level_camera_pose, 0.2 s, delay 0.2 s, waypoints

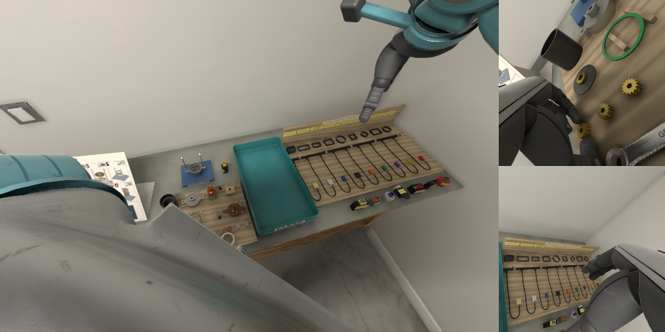R 225 203 310, 0 100 0, 55 0 84, 96, tips 15 -12 123, 21 106 124, 4 106 125. L -315 775 201, -20 98 -5, 40 3 -92, 13, tips 17 -27 106, 17 -67 107, 6 -44 74. Base. Camera 780, 0 79 61, 100 0 0
R556551328500600500555500584096t500500500i500500500m500500500 L421694300480598495540503408013t500500500i500500500m500500500 B500500500

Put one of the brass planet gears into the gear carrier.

R556551327 L421694300480598495540503408006t501495500i501505500m499500500
